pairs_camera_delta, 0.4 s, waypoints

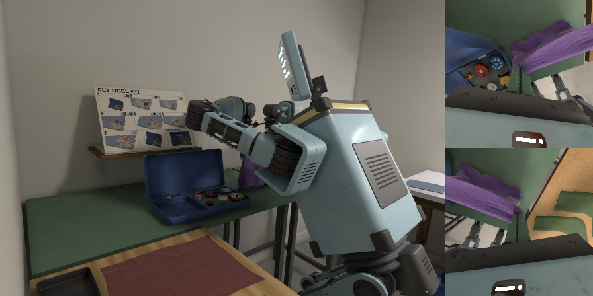R 238 20 1337, -4 98 19, 27 -17 95, 2. L 95 32 1225, -5 98 19, 100 5 2, 3. Base. Camera 432, 5 -98 -18

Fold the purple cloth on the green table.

R: position x=+21 y=+62 z=-19 rotation rx=-0.2 ry=+0.0 rz=-0.3 grip=+1 | L: position x=+21 y=+61 z=-20 rotation rx=-0.4 ry=-0.1 rz=-0.1 grip=+1 | base forward=+0 left=+0 turn_left=+0.0
